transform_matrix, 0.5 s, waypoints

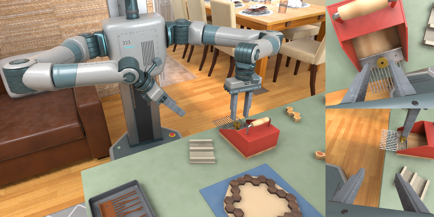R 515 56 143, -8 64 -77, 99 12 0, 70. L 574 301 80, 5 -2 -100, -1 -100 2, 45. Camera 1260 -182 653, -81 20 -55, 28 96 -7
right matrix: -0.089 0.993 -0.079 0.515 0.761 0.119 0.638 0.056 0.643 -0.003 -0.766 0.143; gripper: 0.070
left matrix: 0.999 -0.014 0.051 0.574 -0.013 -1.000 -0.020 0.301 0.051 0.019 -0.999 0.080; gripper: 0.045

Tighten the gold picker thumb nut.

right matrix: -0.090 0.993 -0.079 0.515 0.761 0.119 0.638 0.057 0.642 -0.003 -0.766 0.143
left matrix: 0.902 0.172 0.395 0.550 0.253 -0.954 -0.161 0.381 0.349 0.245 -0.904 0.128; gripper: 0.058
